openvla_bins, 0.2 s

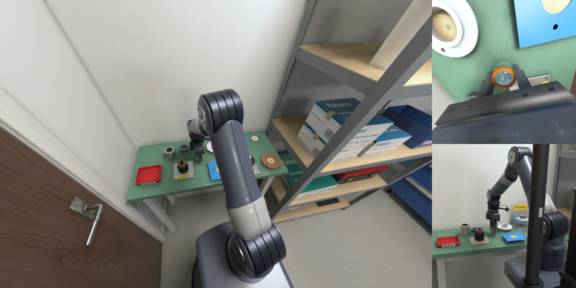R -95 71 838, 0 69 72, 25 70 -67, 43. Base. Camera 692, 0 -69 -72

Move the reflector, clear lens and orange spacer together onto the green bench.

129 136 138 128 129 129 82 128 128 128
